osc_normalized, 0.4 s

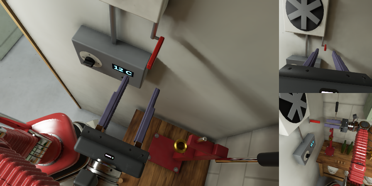R 465 -97 1594, 70 72 0, 72 -70 -1, 60. Camera 374 -224 1961, 22 30 -93, 92 -38 10

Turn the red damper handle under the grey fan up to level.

[-0.243, -0.246, 0.005, 0.000, 0.000, 0.000, 0.07]
